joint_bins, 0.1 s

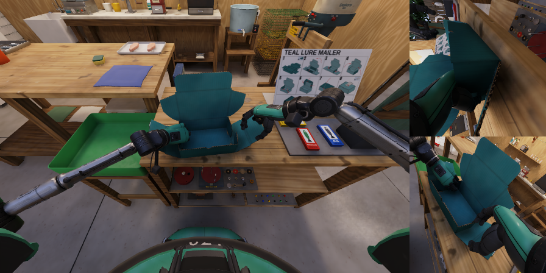R joints 29 63 -27 122 74 -59 3, 443 -172 125, -1 17 -99, 77 63 10, 47, tips 15 17 124, 24 78 125, 6 79 125, -10 40 65, -21 39 59. L joints 32 50 -55 114 25 -33 -34, 516 106 25, 76 12 -64, -14 99 2, 0, tips 10 -41 122, 20 -53 125, 8 -52 123, -10 -43 56, -22 -42 51. Torso joints 285. Base. Head 0 46. Camera 113 0 495, 64 0 -77, 0 -100 0

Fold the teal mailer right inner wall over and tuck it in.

120 132 137 119 153 134 97 110 128 130 128 128 128 128 128 128 128 128 128 128 128 128 128 128 128 128 128 128 128 128 0 128 128 128 128 128 128 128 128 128 128 128 128 128 128 128 128 128 128 128 128 128
